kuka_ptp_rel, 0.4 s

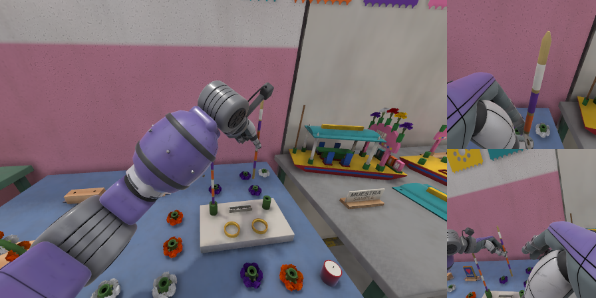R joints 127 119 -51 110 -34 72 -160, 311 -366 409, 17 76 -63, 98 -5 21, 96, tips 15 -12 123, 21 106 124, 4 106 125, -13 107 122. L joints 107 0 -48 86 30 -84 84, 633 -151 258, 17 -62 -77, -98 -20 -5, 0, tips 15 -37 124, 16 -55 126, 6 -45 66, -10 -42 59. Torso joints 295. Base. Head -6 26. Camera 212 -10 448, 90 -9 -43, -10 -99 0

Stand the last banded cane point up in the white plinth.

R: PTP_REL {A1 0.05, A2 0.06, A3 -0.23, A4 0.05, A5 0.00, A6 -0.07, A7 -0.13}
L: PTP_REL {A1 -2.40, A2 -0.98, A3 -7.71, A4 1.31, A5 -1.72, A6 4.10, A7 5.62}
L: GRIP(0.1)
